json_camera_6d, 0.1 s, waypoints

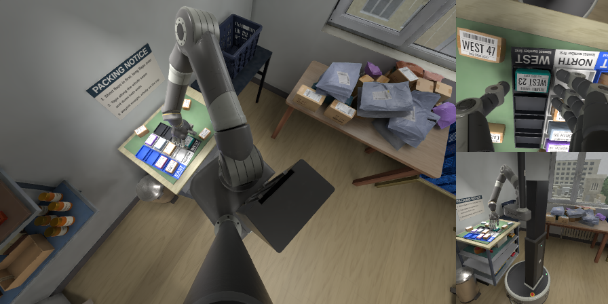R -271 -88 999, 1 36 93, -44 84 -32, 83, tips 0 -54 176, 30 52 178, 0 52 178, -30 52 178. Base. Camera 984, 0 -36 -93
{"arm": {"position": [-0.271, -0.088, 0.999], "rotation": [0.897, 0.406, -0.172, -0.441, 0.838, -0.322], "gripper": 0.083, "thumb": [0.000, -0.054, 0.176], "index": [0.030, 0.052, 0.178], "middle": [0.000, 0.052, 0.178], "ring": [-0.030, 0.052, 0.178]}, "base": [0.000, 0.000, 0.000]}

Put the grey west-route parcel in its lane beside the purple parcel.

{"arm": {"position": [-0.272, -0.089, 0.998], "rotation": [0.897, 0.405, -0.175, -0.441, 0.836, -0.327], "gripper": 0.084, "thumb": [0.000, -0.055, 0.176], "index": [0.030, 0.052, 0.178], "middle": [0.000, 0.052, 0.178], "ring": [-0.030, 0.051, 0.178]}, "base": [0.000, 0.000, 0.000]}
